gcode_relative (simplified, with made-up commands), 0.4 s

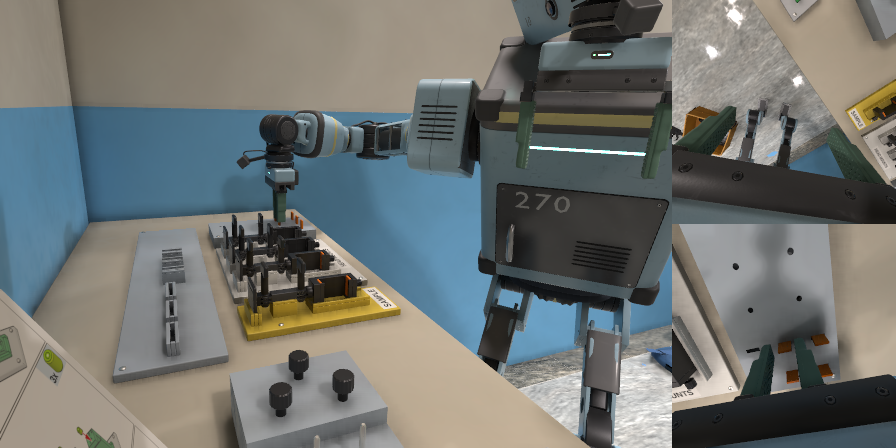R 151 -627 39, 0 0 -100, -63 -77 0, 26. L 432 -4 250, 0 0 -100, 0 -100 0, 110. Base. Camera 969 -13 300, -84 -47 -27, -49 87 2

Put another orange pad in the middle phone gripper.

T1 G91 G1 X-0.5 Y-0.9 Z-0.3 A0.1 B0.1 C0.0 S0.0
